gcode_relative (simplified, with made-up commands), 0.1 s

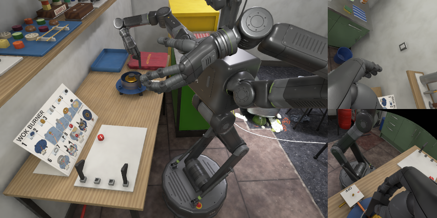R 177 -608 274, -30 4 -95, 9 100 1, 8, tips 13 34 124, 23 56 125, 4 57 125, -10 43 56, -22 42 51. L 378 215 684, 68 -72 -16, -63 -68 36, 96, tips 15 12 123, 21 -106 124, 4 -106 125, -13 -107 122, -28 -104 102. Base. Camera 527 593 901, -30 -67 -68, -91 42 -1

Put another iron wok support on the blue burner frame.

T1 G91 G1 X-7.5 Y-9.8 Z-14.7 A0.0 B-0.2 C3.5 S0.0
